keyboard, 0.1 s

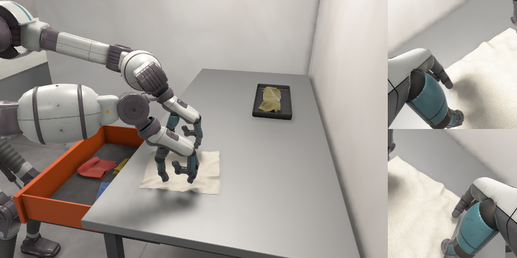R -47 534 768, -2 100 1, 100 2 -6, 32, tips 21 22 153, 21 95 154, 8 54 93. L -30 531 967, -2 100 0, -100 -2 9, 33, tips 21 -21 153, 22 -95 155, 8 -54 93. Base. Camera 1435, 0 44 90, 100 0 0

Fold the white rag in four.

R> f4 w1 L> d1 f4 w1
